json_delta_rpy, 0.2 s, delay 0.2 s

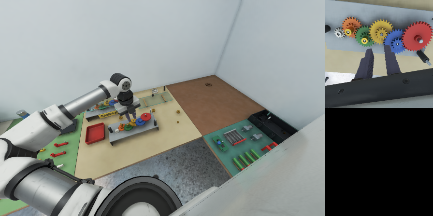R 663 -50 132, 0 0 -100, 25 -97 0, 22. Base. Camera 243 -35 593, 64 -31 -71, -43 -90 0

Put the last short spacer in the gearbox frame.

{"arm": {"position": {"x": -9.5, "y": -47.2, "z": 0.5}, "grip": 0.27}}
